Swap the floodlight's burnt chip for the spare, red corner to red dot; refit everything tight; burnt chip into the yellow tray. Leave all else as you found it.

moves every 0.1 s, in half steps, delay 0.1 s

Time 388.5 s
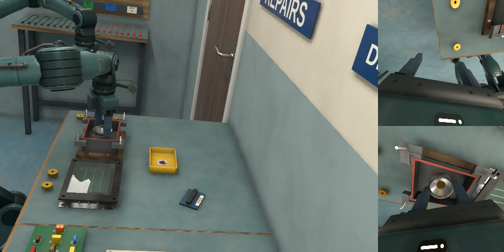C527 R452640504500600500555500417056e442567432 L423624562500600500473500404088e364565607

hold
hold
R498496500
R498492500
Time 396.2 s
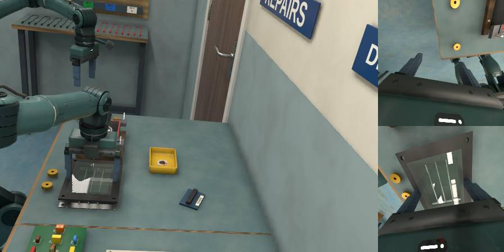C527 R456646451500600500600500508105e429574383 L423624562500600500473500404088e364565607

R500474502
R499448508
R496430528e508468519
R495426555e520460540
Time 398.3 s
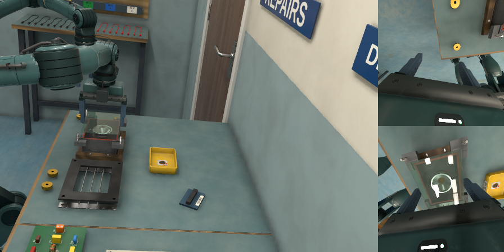C527 R451633504500600500600500508105e442566431 L423624562500600500473500404088e364565607

hold
R500510498
R502518496
R502518498
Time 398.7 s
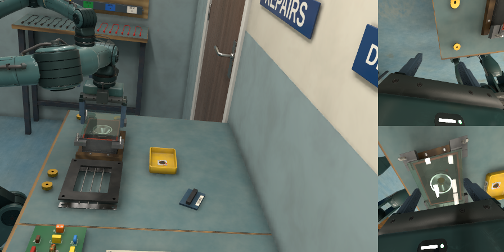C527 R451634504500600500600500508105e442566431 L423624562500600500473500404088e364565607

R500512500
R500510500
R500510500
hold
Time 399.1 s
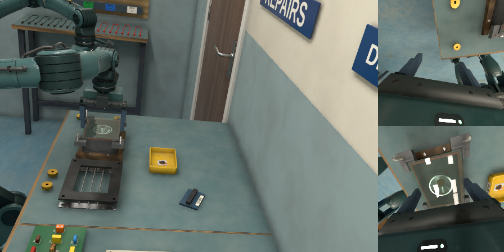C527 R452637504500600500600500508105e443568431 L423624562500600500473500404088e364565607

hold
R500504500500502500510
hold
hold
hold
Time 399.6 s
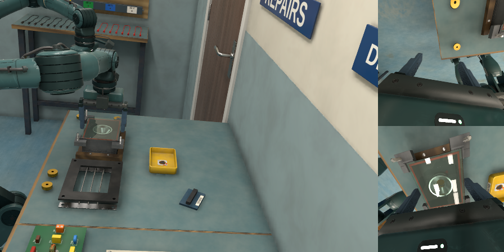C527 R452638504500600500600500507110e443568431 L423624562500600500473500404088e364565607

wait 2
R500478500
R500454498
R499442494
R496446482
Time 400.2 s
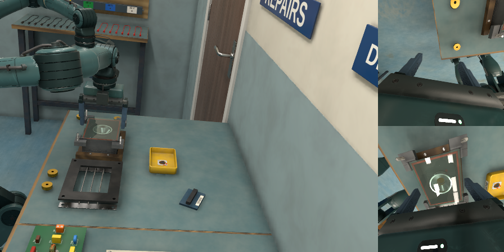C527 R452633504500600500600500507110e442566430 L423624562500600500473500404088e364565607

R494468448
R487494415500500502495
R483510397
R483518393500500500495e479504397
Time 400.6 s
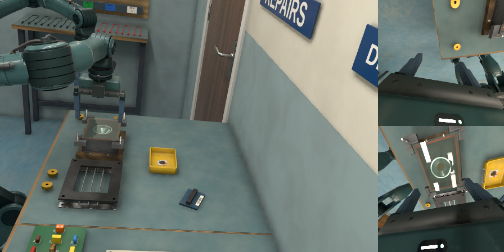C527 R450626493500600500600500507107e441563419 L423624562500600500473500404088e364565607

R483526395498498500495e473508400
R483532397498498500495e468518404
R483538399498500500495e462524407
R484540403500500500495e456528413
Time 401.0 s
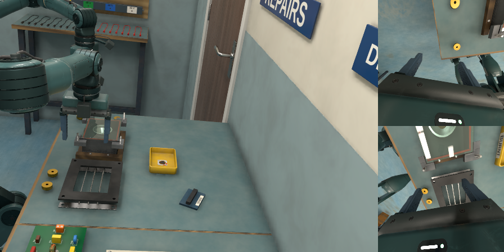C527 R445632467501600500600499508095e432567391 L423625562500600500473500404088e364565607

R487536419500500502495e457524425
R489528439498500502495
R493516466498500500495
R499506490500500500495
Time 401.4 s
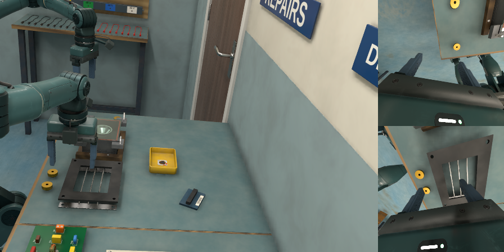C527 R443639452500600500600500508087e426570380 L423624562500600500473500404088e364565607

R500500500500500500495
R500498500500500500495
R500498500500500500495
R502500500500500500495
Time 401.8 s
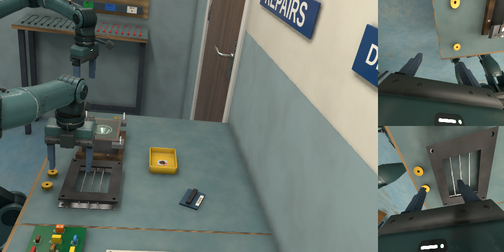C527 R442640450500600500600500508077e425571378 L423624562500600500473500404088e364565607

R502500502498500500495
R500500502500500500495
R500500500500500500495
R500500498500500500495
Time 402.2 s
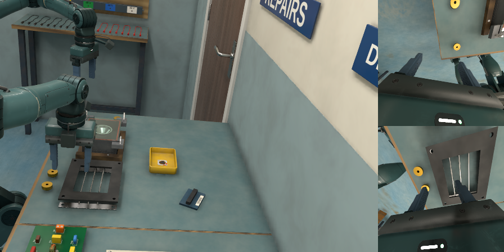C527 R443640451500600500600500508067e425571379 L423624562500600500473500404088e364565607

R500500500500500500495
R500500500500500500495
R500500500500500500495
R500500500500500500495
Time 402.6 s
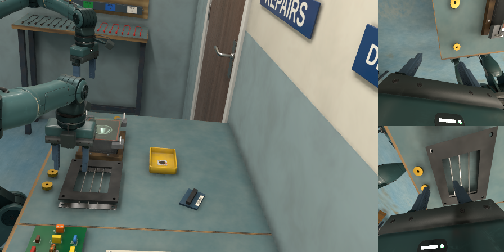C527 R443640450500600500600500508057e425571379 L423624562500600500473500404088e364565607

R500500500500500500495
R500500500500500500495
R500500500500500500495
R500502500500500500495
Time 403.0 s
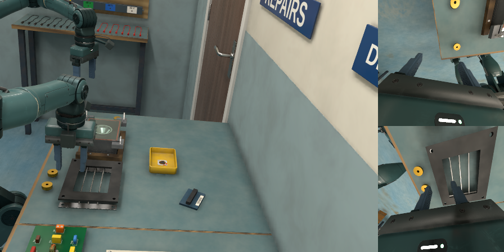C527 R443640450500600500600500508045e425571379 L423624562500600500473500404088e364565607

R500512500
R500526500
R500530500500502500500
R498526500
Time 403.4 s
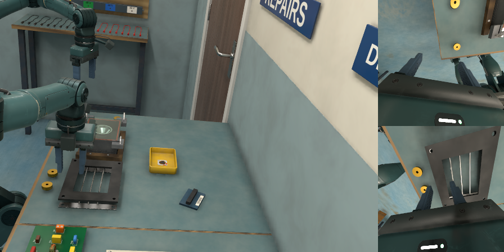C527 R443644450500600500600500508042e426573379 L423624562500600500473500404088e364565607

R500518500
R500510500
hold
hold
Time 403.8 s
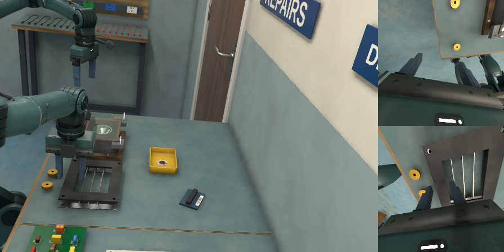C527 R443647450500600500600500507042e426574379 L423624562500600500473500404088e364565607

R500500500500500500477
hold
hold
hold
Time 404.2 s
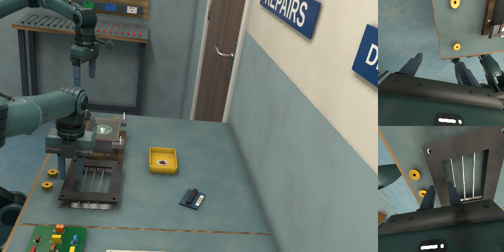C527 R443647450500600500600500507028e426574379 L423624562500600500473500404088e364565607

hold
hold
hold
R500500500500500500490
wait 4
R500476500
R500448502
R499426514
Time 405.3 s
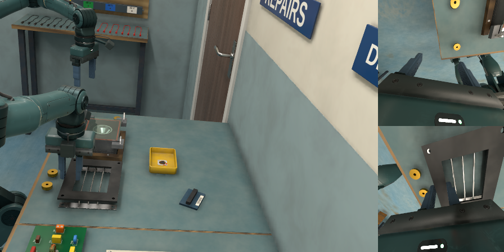C527 R443645450500600500600500507027e426573379 L423624562500600500473500404088e364565607

R499418530e508460519
R495436563e528456550
R492460591
R489478605
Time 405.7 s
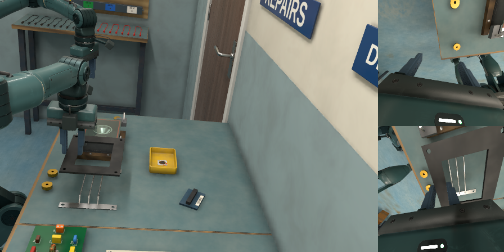C527 R442630458500600500600500507027e428566384 L423624562500600500473500404088e364565607

R489488607
R489490607
R489488609e525482606
R489490607e515484607
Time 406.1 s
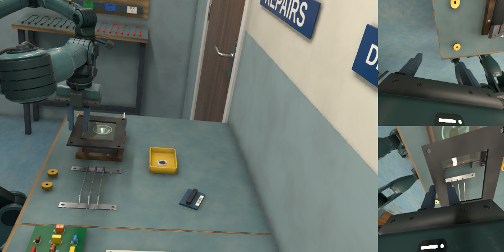C527 R440626481499600500600501507027e438561407 L423624562500600500473500404088e364565607

R488494599502498498500e509492600 L500500500
R492516567
R497532530
R501526508
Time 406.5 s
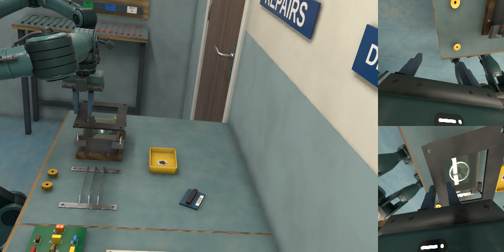C527 R437626502500600500600500508027e441560428 L423624562500600500473500404088e364565607

R502508502
hold
hold
hold
hold
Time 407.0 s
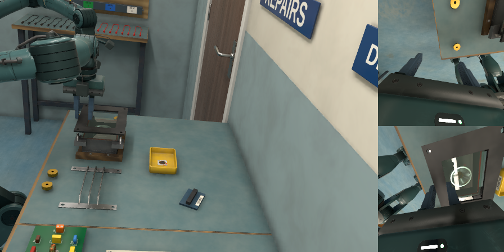C527 R437630503500600500600500508027e441562429 L423624562500600500473500404088e364565607

hold
R500506500
R500512500500502498500
R500514500
R500512500
R500508498
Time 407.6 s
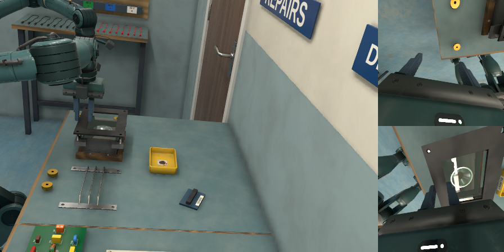C527 R437632503500600500600500507027e441563429 L423624562500600500473500404088e364565607

hold
R500500500
hold
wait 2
R500510500
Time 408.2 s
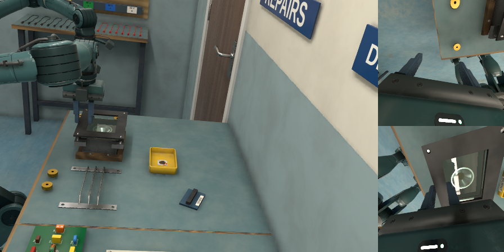C527 R437633503500600500600500507027e442563429 L423624562500600500473500404088e364565607

R500522500
R500520500
R500510500
hold
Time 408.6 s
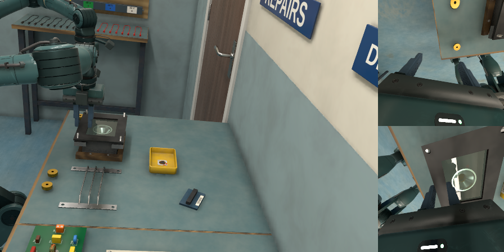C527 R437636503500600500600500507027e442565430 L423624562500600500473500404088e364565607

hold
R500506500500500502515
hold
R500506500500500500500
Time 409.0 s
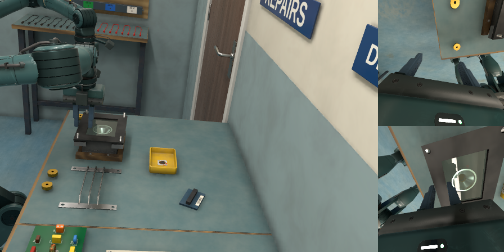C527 R437636503499600500600501507034e442565430 L423624562500600500473500404088e364565607

hold
hold
hold
R504482500
R506458499
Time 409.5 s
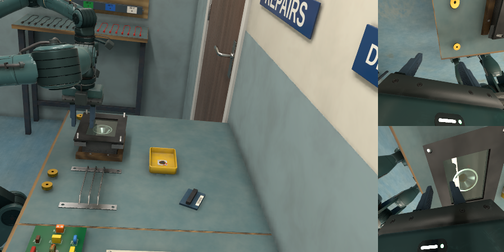C527 R437637503500600500600500507041e442565430 L423624562500600500473500404088e364565607

R505446492
R508450475500500500522
R521472444
R533498415e491498416
